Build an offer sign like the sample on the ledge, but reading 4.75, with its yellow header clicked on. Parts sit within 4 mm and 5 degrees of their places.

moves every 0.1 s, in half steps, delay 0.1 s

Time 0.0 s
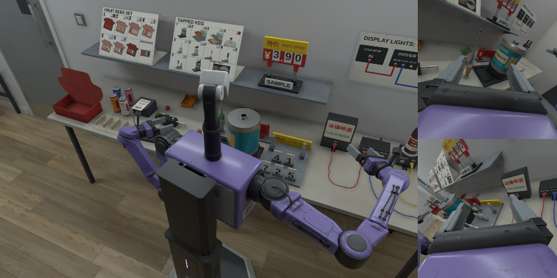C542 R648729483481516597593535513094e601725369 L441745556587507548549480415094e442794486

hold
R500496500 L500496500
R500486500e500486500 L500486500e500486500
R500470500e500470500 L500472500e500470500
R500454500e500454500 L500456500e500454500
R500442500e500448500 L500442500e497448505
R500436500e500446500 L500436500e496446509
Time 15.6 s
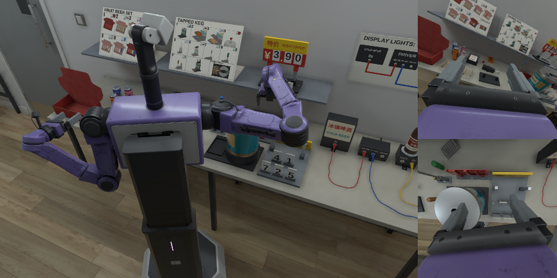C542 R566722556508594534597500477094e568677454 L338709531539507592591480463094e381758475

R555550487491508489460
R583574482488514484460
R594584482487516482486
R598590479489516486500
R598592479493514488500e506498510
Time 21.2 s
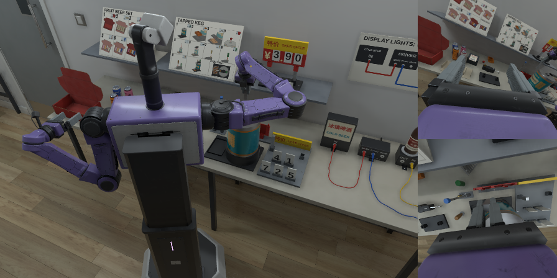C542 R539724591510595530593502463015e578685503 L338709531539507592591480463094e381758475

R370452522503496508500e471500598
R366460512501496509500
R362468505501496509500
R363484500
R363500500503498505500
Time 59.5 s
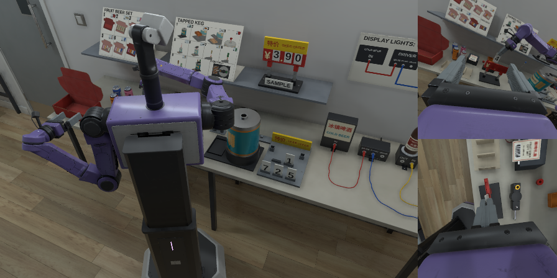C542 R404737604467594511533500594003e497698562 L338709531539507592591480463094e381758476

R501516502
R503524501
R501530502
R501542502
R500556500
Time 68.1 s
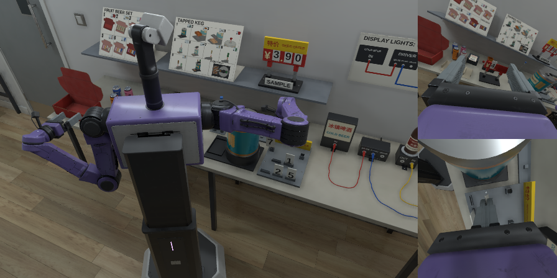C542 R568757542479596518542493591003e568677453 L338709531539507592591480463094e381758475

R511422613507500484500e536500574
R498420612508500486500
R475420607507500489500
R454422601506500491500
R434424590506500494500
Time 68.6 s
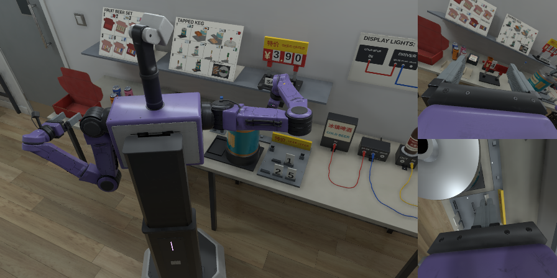C542 R568741566488597522541484590003e575678468 L338709531539507592591480463094e381758476

R417428579504498495500
R403434567503498498500
R391440560503498501500
R383446551504498502500
R379454547502498503500
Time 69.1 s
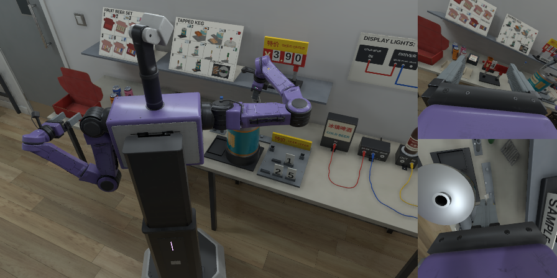C542 R549726581490596525539481590003e579682486 L338709531539507592591480463094e381758476

R374460540500496504500
R369466536501496506500
R366474531500496507500
R364480528500498507500
R363488521498498508500e468518604 Le501500502
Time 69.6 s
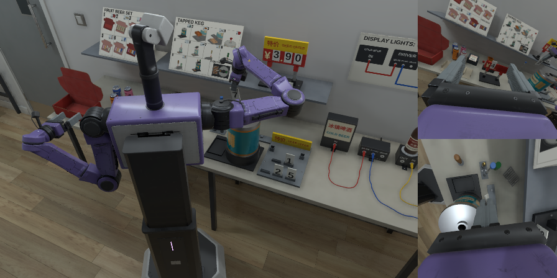C542 R522719589487596525538482591003e577685507 L338709531539507592591480463094e381758476

R362494517498498508500
R360502514497496511500
R361504511497496511500
R361508511496496509500
R361508511496496509500e430518593
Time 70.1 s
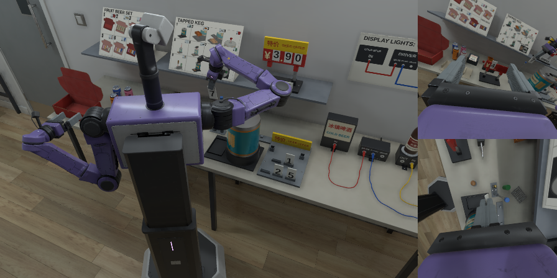C542 R492718592480595522537486592003e569688529 L338709531539507592591480463094e381758476

R360512514e420520592 Le501500497
R360514514496498509500
R363518514495498508500
R363518514495496508500
R364520516495496508500
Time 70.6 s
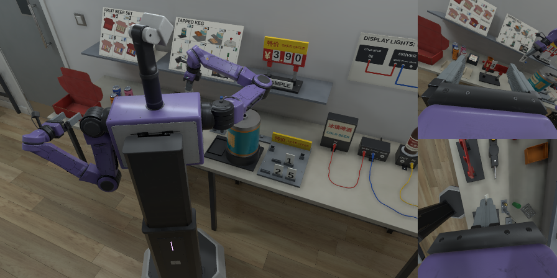C542 R463721595475595518536492593003e552692548 L338709531539507592591480463094e381758475

R364522516495496508500
R364526516495498508500e391518549
R366530515495498508500e386526540
R371540516495498508500
R380550515494498506500
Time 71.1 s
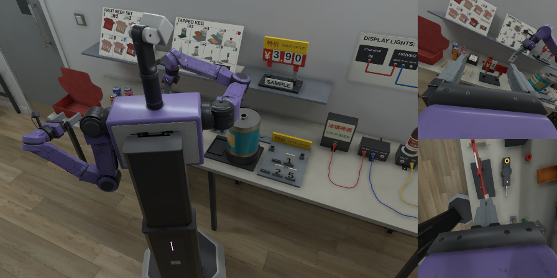C542 R434726598470595513534498594003e529694560 L338709531539507592591480463094e381758475

R411556513
R446556508499498503500
R477540505
hold
hold
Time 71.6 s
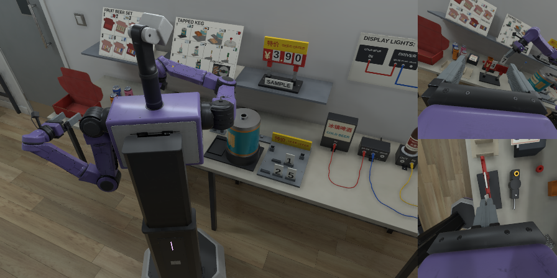C542 R419736599468594511533500594003e513700562 L337709531539507592591479463094e381758475

hold
R500500500
hold
R500504500
R500510500
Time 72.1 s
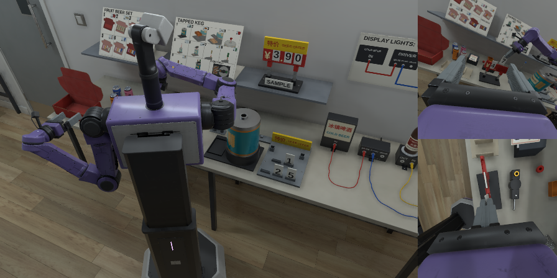C542 R419737599468594511533500594003e513700562 L337709531539507592591479463094e381758475

R498518501
R497524499
R499534498
R500550500
R502562499
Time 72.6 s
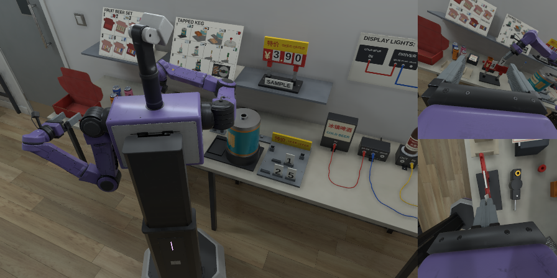C542 R419742599468594511533500594003e513702562 L337709531539507592591479463094e381758475

R501568502
R500562500
R500548500
R500530500
hold
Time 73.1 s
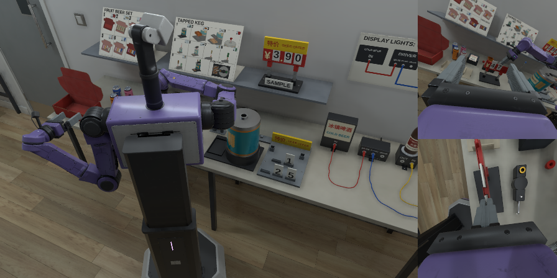C542 R419754599468594511533500594003e513708560 L338709531539507592591480463094e381758475

hold
hold
hold
R500500500500500500517
hold
hold
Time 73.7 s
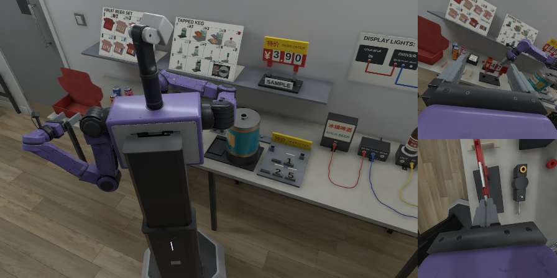C542 R419755599468594511533500594019e513709560 L338709531539507592591480463094e381758475

hold
R503480498
R512446497e510480505
R538424493503502498500
R579426487504502495500
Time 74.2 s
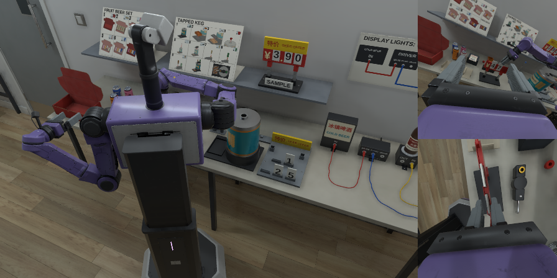C542 R420751599468594511533500594020e514708560 L337709531539507592591479463094e381758475

R614444479506502494500
R635462475505502492500
R641472474505504492510e620484459
R643478473506504491500
R641482474506504491500
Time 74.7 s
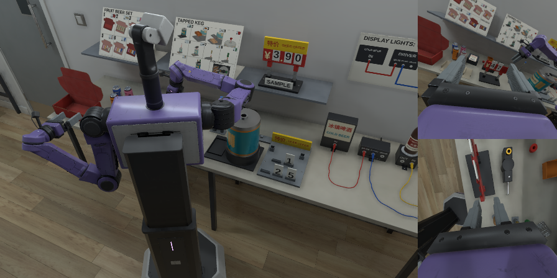C542 R444740595472595516535494593030e534702557 L338709531539507592591480463094e381758475

R643484473505502490500
R644484474504504491500
R645484476504504491500
R645484476504504491500e593478403
R646484478504502488500
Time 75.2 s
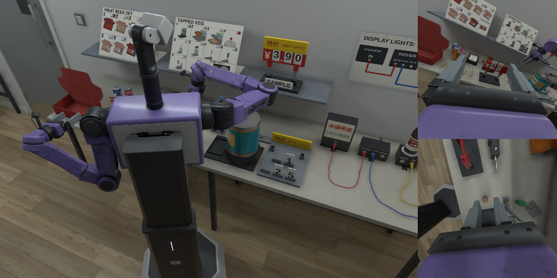C542 R474736590478595522537488592030e558697542 L338709531539507592591480463094e381758475

R645484476504502488500
R646484478503504486500
R646484478502504487500
R647486475502504487500
R646486471501502490500
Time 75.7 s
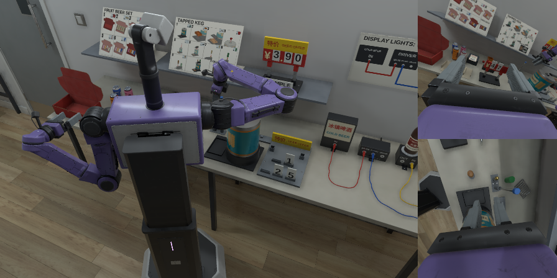C542 R505733586486596525538482591030e573690519 L338709531539507592591480463094e381758475

R645488464501504490500
R641488458501504490500
R637490451501504490500
R634492443499502491500e495468378
R630494433497504492500e485464377
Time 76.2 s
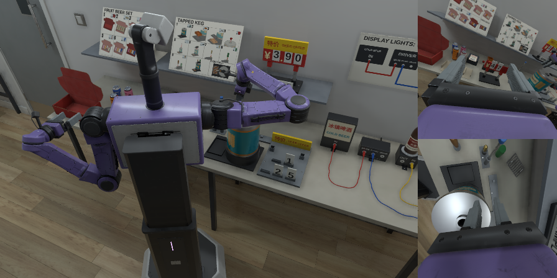C542 R534730578493596527538478590030e579683493 L338709531539507592591480463094e381758475

R625500425
R616510414496502498500
R606522409495502503500
R595536403494502506500
R586548400494502509500
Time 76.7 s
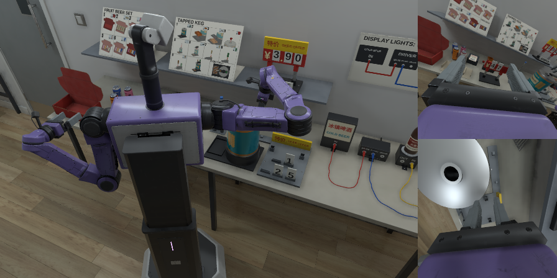C542 R560732561495597525540479589030e574676467 L338709531539507592591480463094e381758475

R578558395495500510500e451488417
R571566395494500513500e454488430
R566572393494500513500
R559576393493500516500
R554580394493500516500
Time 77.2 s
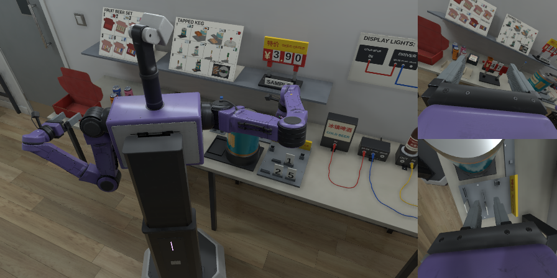C542 R576745539487597521541486590030e565674449 L338709531539507592591480463094e381758475

R551582396493500519500
R550584398493498516500
R549588401493498516500
R547592405493498516500
R539590419494500513500e510518508
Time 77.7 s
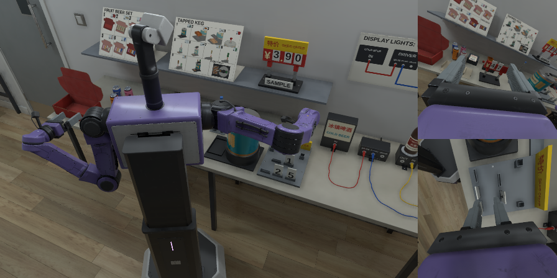C542 R587763518474595517542495591030e560677443 L338709531539507592591480463094e381758475

R528580443496500509500
R517560466
R507532484498500501500
R501512494
hold
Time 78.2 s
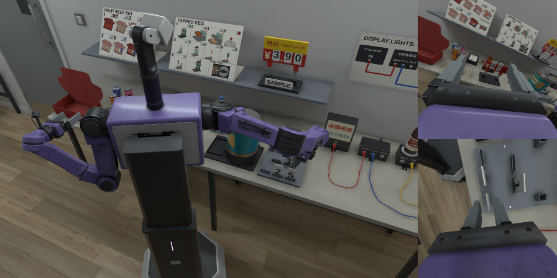C542 R592777508469594515541500591030e563681445 L338709531539507592591480463094e381758476

hold
hold
R499522503
R498544504
R498558504
R498554501
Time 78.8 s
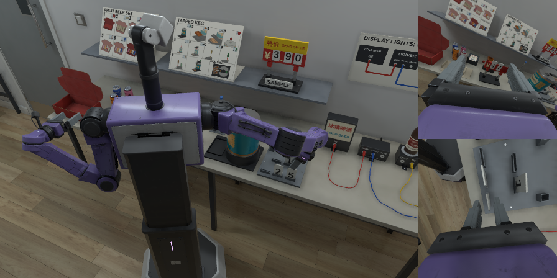C542 R592780508469594514542500591030e563683446 L338709531539507592591480463094e381758476

R500536500
hold
R500504500499502498500
R500498500499502498470
hold
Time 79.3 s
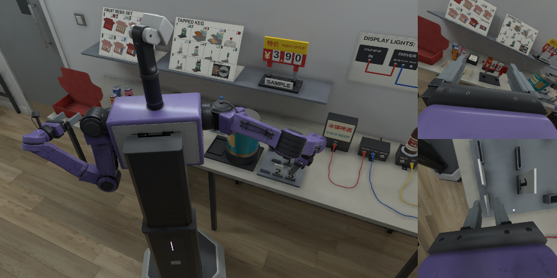C542 R592787508469594514542500591030e565687448 L338709531539507592591480463094e381758476

hold
R500500500
R500496500
R500476500
R500452500
R499434506
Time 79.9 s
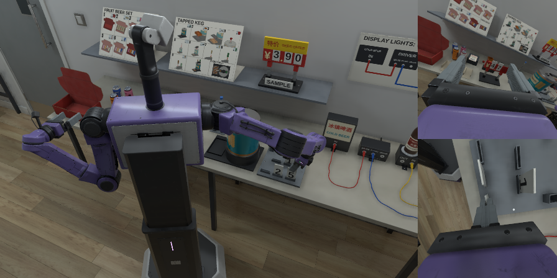C542 R592786508469594514542500591003e565686447 L338709531539507592591480463094e381758476

R497428511502500499500
R493426530501500494500
R488428550502500492500
R486430572504500488500e500474504
R483432586505500485500
